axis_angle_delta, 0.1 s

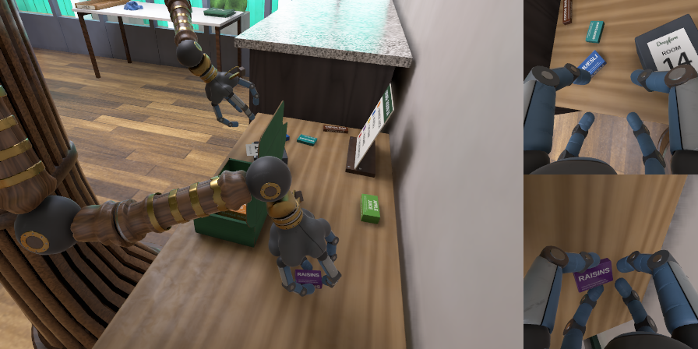R 704 -327 877, 44 -8 -90, 50 -80 32, 40, tips 0 -36 178, 26 0 174, 0 23 174, -35 5 178. L 538 322 958, 63 12 -77, 38 -91 17, 89, tips 0 54 179, 54 0 179, 0 -55 179, -54 0 179. Base. Camera 538 -733 1465, 6 80 -60, 100 -4 3

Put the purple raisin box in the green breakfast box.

right position: -0.1 -4.3 -0.1; rotation: -0.61 -0.76 -0.23 2.3; gripper: 2.5; thumb: 0.0 0.7 -0.3; index: 0.0 0.0 0.0; middle: 0.0 0.0 -0.1; ring: 1.0 -1.0 -0.4
left position: 0.0 0.0 0.0; thumb: 0.0 0.0 0.0; index: 0.0 0.0 0.0; middle: 0.0 0.0 0.0; ring: 0.0 0.0 0.0
